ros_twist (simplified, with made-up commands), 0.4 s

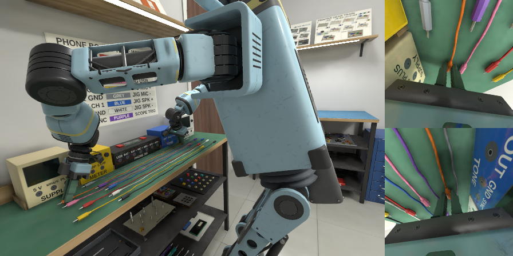R 509 -200 817, 13 -43 -89, 99 1 14, 10. L 497 452 815, 3 43 -90, -100 6 0, 10. Base. Camera -157 659 1143, 54 -81 -22, -84 -54 -6

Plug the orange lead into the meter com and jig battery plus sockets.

right_twist: {linear: {x: -0.012, y: 0.105, z: 0.092}, angular: {x: -0.01, y: 0.03, z: 0.26}}
right_gripper: {position: 0.000}
left_twist: {linear: {x: -0.014, y: -0.079, z: 0.074}, angular: {x: -0.01, y: 0.00, z: -0.27}}
left_gripper: {position: 0.000}
cmd_vel: {linear: {x: 0.001, y: 0.000}, angular: {z: 0.000}}
